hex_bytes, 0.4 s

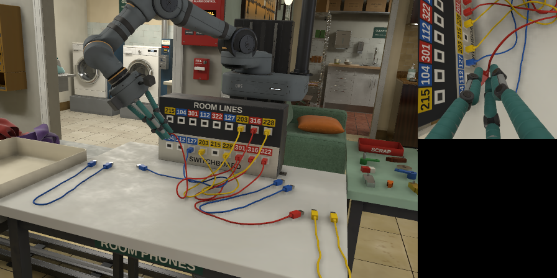R -117 275 1061, 62 78 11, 18 0 -98, 17. Base. Camera 396, 1 26 97, 100 -5 0

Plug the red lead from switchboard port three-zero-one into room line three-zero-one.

9537BE87672AAD4932ECB800800800
